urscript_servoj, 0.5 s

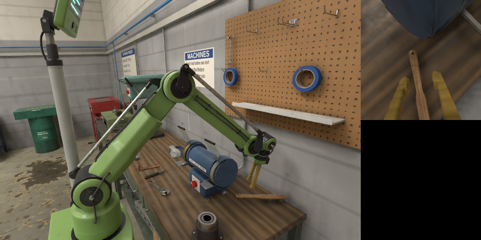R joints 9 45 130 11 98 23, 813 -78 116, -12 21 -97, 53 84 11, 46. Torso joints 395. Camera 41 -761 744, 45 86 -26, 88 -48 -5
servoj([0.1626, 0.7856, 2.2773, 0.1890, 1.7070, 0.4019])
rq_move(132)
set_torso([0.395])

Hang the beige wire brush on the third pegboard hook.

servoj([0.1650, 0.7964, 2.2809, 0.2036, 1.7159, 0.4103])
